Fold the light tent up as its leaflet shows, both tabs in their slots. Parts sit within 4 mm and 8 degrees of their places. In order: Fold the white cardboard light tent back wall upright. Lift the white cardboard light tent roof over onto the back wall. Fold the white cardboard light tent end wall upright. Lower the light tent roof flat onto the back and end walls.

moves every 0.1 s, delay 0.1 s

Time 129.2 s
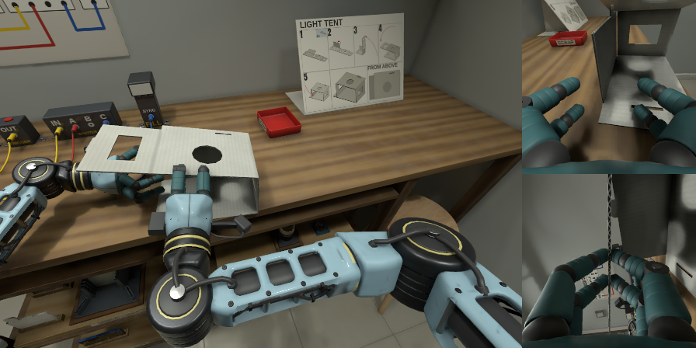C543 R466576329483500599480598497000t519494630i519507630m481507630r481494630e551578289 L435598354591522534534506406061t519539622i519461622m481461622r481539622e384595259 E513543

R500504499501500496500 L447483466495510505500
R500507499501500493500 L449480467494513506500
R499508499501500492500 L451475468494513507500
R500509498501500491500 L461464473495512509500
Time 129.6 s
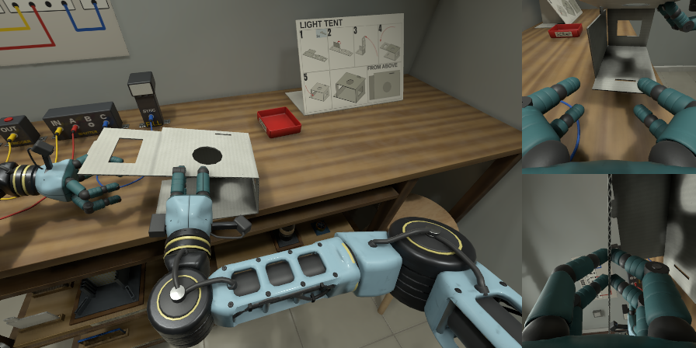C543 R466577330483500599484599497000t519494630i519507630m481507630r481494630e551578289 L418593343592529527528503404061t519538622i519461622m481461622r481539622e381591253 E513543

R500508498502500491500 L476451482496508511500
R500507499502500493500 L493440491496505513500
R501504499501500496500 L506436497497502514500
L522447501497501514500
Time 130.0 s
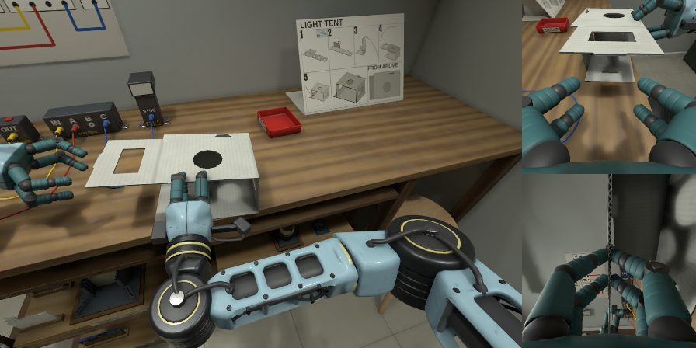C543 R466580329483500599494600499000t519494630i519507630m481507630r481494630e550577289 L407580336590541517518500402061t519538622i519461622m481461622r481539622e377582257 E513543

L540470504498501514500
L551491506498500513500e496478509
L554504507498500511500
L544506505499500508500
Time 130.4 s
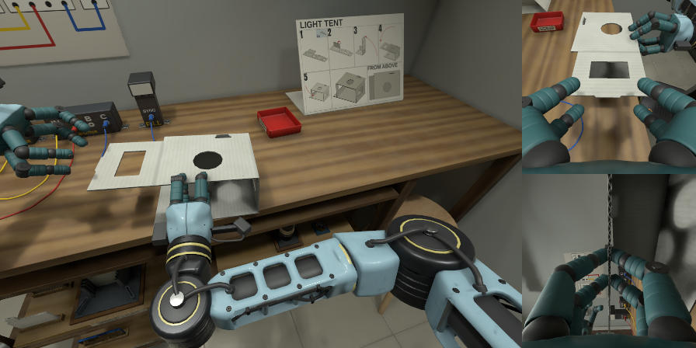C543 R466580329483500599495600499000t519494630i519507630m481507630r481494630e550577289 L415568337583554514517500401061t519538622i519461622m481461622r481539622e375573262 E513543

L527504502
hold
L503501499
hold
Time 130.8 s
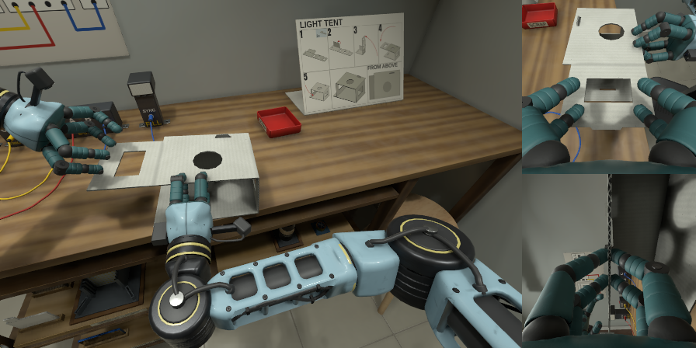C543 R466580329483500599495600499000t519494630i519507630m481507630r481494630e550577289 L428569339578562513517500401061t519538622i519461622m481461622r481539622e374569263 E513543

hold
L498512498500500499500t500503505i500496507m500495507r500504507
L497524498500500497500t500510509i500491509m500491509r500509509
Rt500519489i500468477 L497534498501500494500m500492508r500509508
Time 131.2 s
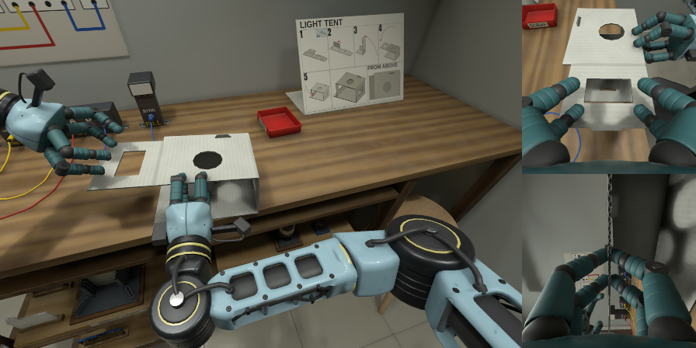C543 R466580329483500599495600499000t519494630i519507630m481507630r481494630e550577289 L428570339578561513517500401063t519539623i519460623m481460623r481540623e375569263 E513543

L500537499501500493500t500508504i500492504m500492504r500508504
L505538500502500492500m500494502r500506502
L510537500502500492500m500495501r500505501e503516489
L516535501502500491500r500504500
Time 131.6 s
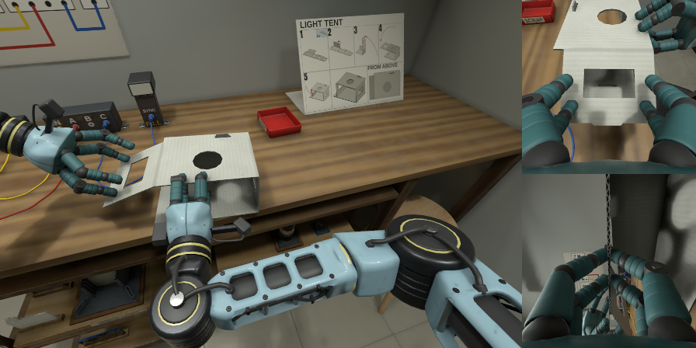C543 R466580329483500599496600499000t519494630i519507630m481507630r481494630e550577289 L428582339582555514517500401085t519550631i519450631m481450631r481550631e376577259 E513543

L520532502502500491500
L522526502502500491500r500501500
L522521502501499492500
R500500499500500500500 L521516502501499492500m500501500r500499500
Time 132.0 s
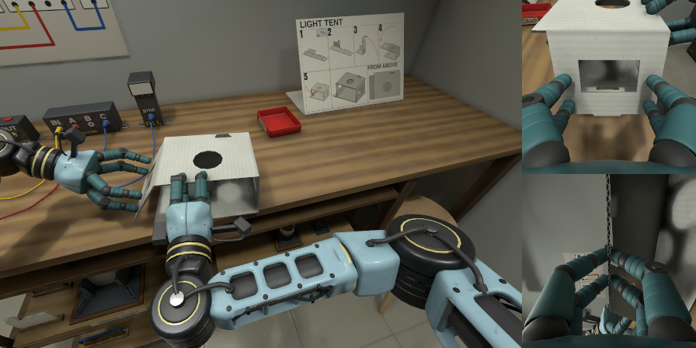C543 R466580329483500599496600499000t519494630i519507630m481507630r481494630e550577289 L434593340588546515516500401086t519551631i519448631m481447631r481554631e377581257 E513543

R500501499500500499500 L518513502501500493500r500498500
R500503499501500498500 L512511501m500502500r500498500
R500503499501500497500 L507508500i500501500r500498500
R500503498501500497500
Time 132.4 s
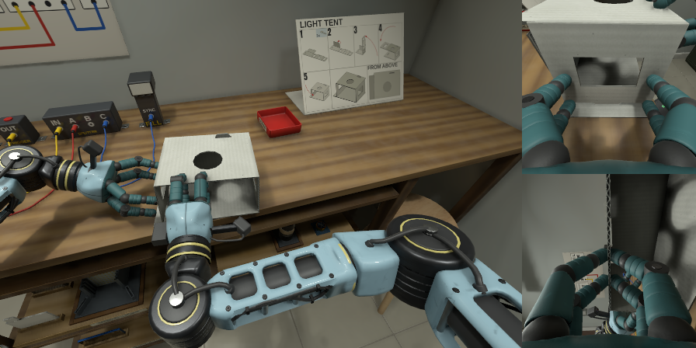C543 R466581329483500599497600499000t519494630i519507630m481507630r481494630e550577289 L439598341591538515516499401086t519551631i519448631m481448631r481553631e378583257 E513543

hold
L501500499
hold
hold
hold
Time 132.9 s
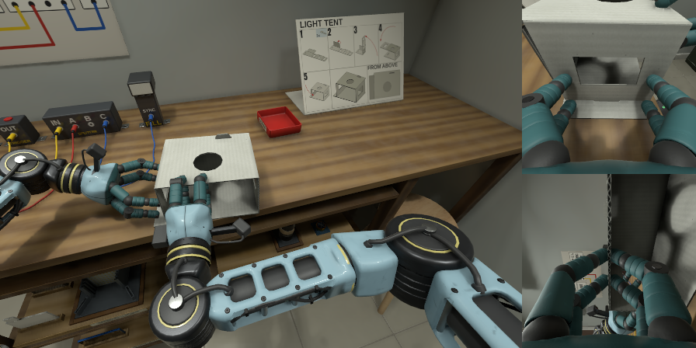C543 R465582329483500599499600500000t519494630i519507630m481507630r481494630e550577289 L440599341591538515516500401086t519551631i519449631m481449631r481552631e378584257 E513543

R500501499500500499500 L502499499
L503499499
L505499500
L506500500
L506500500
Lt500499501
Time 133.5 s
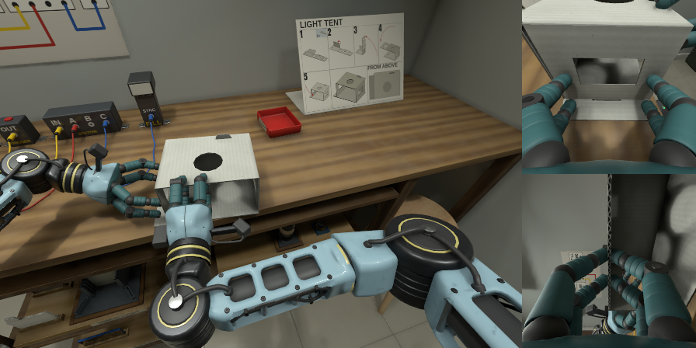C543 R466582329483500599500600500000t519494630i519507630m481506630r481494630e550577289 L441599341591538515516500401086t518551631i519449631m481449631r481552631e378584258 E513543

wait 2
R500500499 L503500499
R500501499500499499500 L502501499
R500502499501499498500 L501501499t501499500
hold
Li500500501
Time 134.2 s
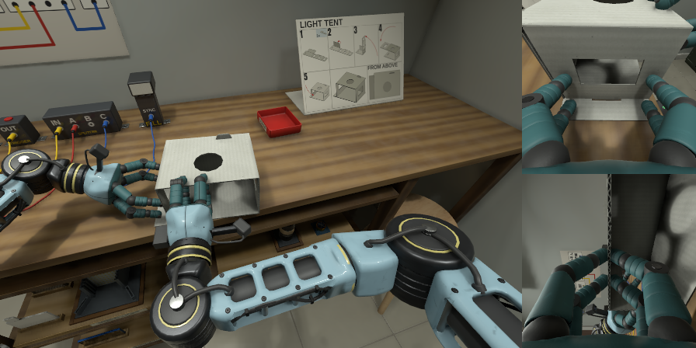C543 R466582329483500599501600500000t519494630i519507630m481506630r481494630e550577289 L441599341591538514516500401086t518551631i519449631m481449631r481552631e378584258 E513543

R501501499500500499500
Li500499500
L502499499500499500500i500500499
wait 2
R500500499t500510495i500483490m500484491r500517491 L491498497
Rt500501500i500501500m500501500r500501500 L480496496
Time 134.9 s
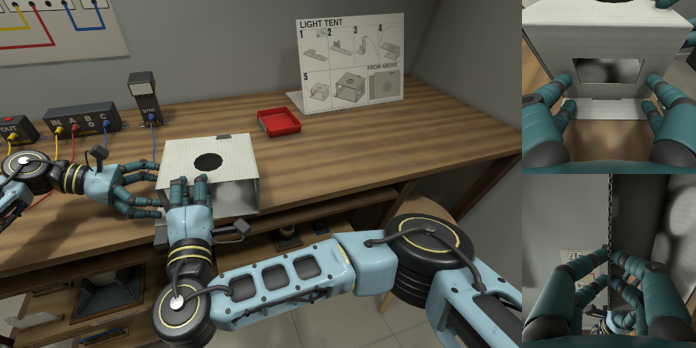C543 R466582329483500599502600501000t519494630i519507630m481506630r481493630e550577290 L441599341591538515516500401085t519551631i519449631m481449631r481552631e378584257 E513543

Rt500498500i500502500m500502500r500498500 L474490494t500501500
R501500497t500496500i500504500m500504500r500496500 L474483493t500501500
R504500492500497500500t500489500i500510500m500510500r500490500 L477477493i500500501e498496495
R508499486500494501500t500480499i500518500m500518500r500480499 L480473493e498494497
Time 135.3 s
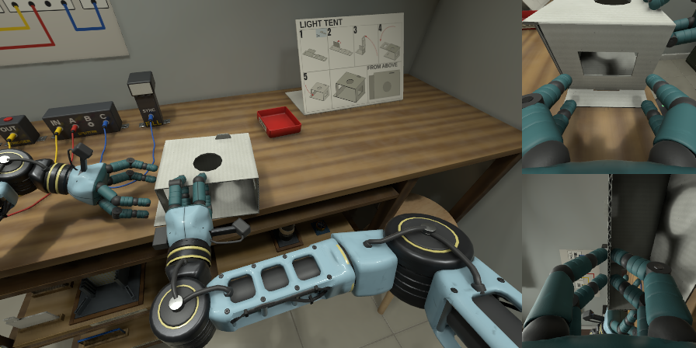C543 R465582329483500599503600501002t519491631i519510631m481509630r481490631e550577289 L434597339591538516517500401086t519551631i519449631m481449631r481551631e378585255 E513543

R513499479500490501500t500484500i500515500r500484500 L481472492e498494498
R519499474500486500500t500491500m500510500r500490500 L483473493e498495500
R528500473500482500500i500504500r500497500 L488481495
R536499473500479500500 L494489497
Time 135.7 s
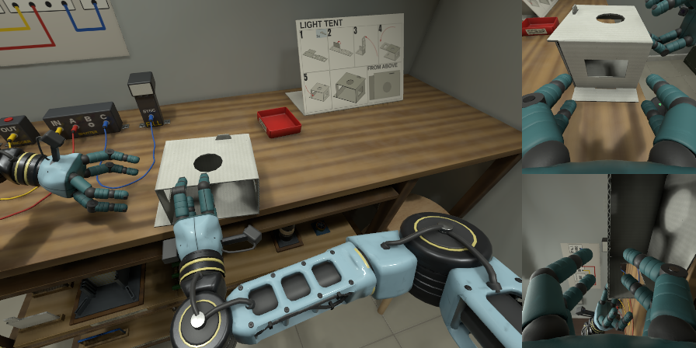C543 R469583323473500596502600501036t519473631i519525631m481525631r481474631e557576290 L427589337591538516517500401086t519551631i519449631m481449631r481551631e378584254 E513543

R541500474500478500500
R540499475500478500500
R529499481500484500500
hold
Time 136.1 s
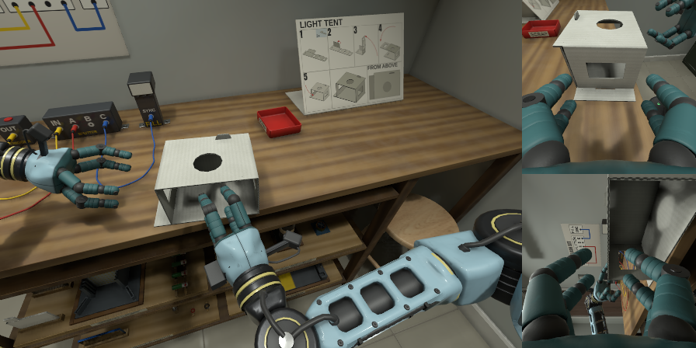C543 R480582315451500587502600501038t519473631i519527631m481526631r481473631e580571287 L425586337591538516517500401086t519551631i519449631m481449631r481551631e377583254 E513543

hold
hold
hold
hold
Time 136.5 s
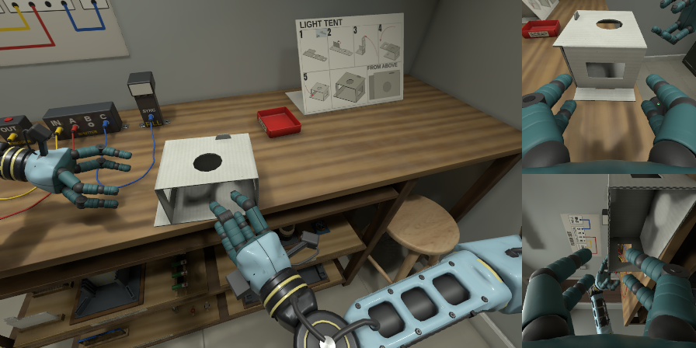C543 R483582312444500583502600501038t519473631i519527631m481526631r481473631e587569284 L425586337591538515517500401086t519551631i519449631m481449631r481551631e377583254 E513543

hold
hold
hold
hold
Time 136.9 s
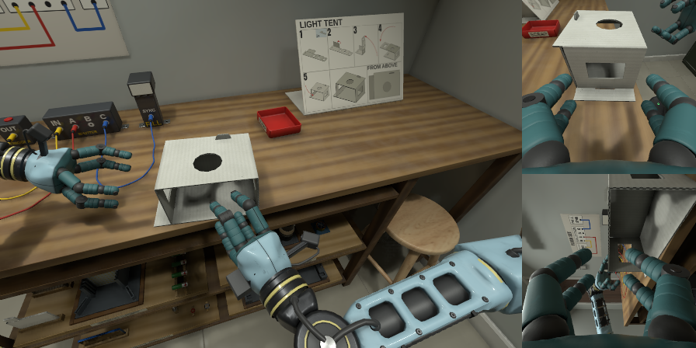C543 R484582312444500583502600501038t519473631i519527631m481526631r481473631e587569284 L425586337591538515517500401086t519551631i519449631m481449631r481551631e377583254 E513543

hold
hold
hold
hold
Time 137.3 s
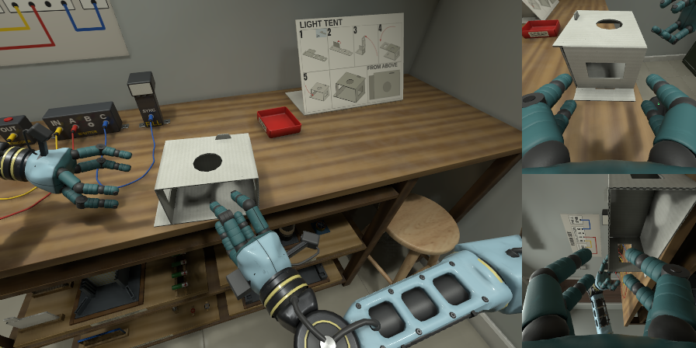C543 R484582312444500583502600501038t519473631i519527631m481526631r481473631e587569284 L425586337591538515517500401086t519551631i519449631m481449631r481551631e377583254 E513543

done
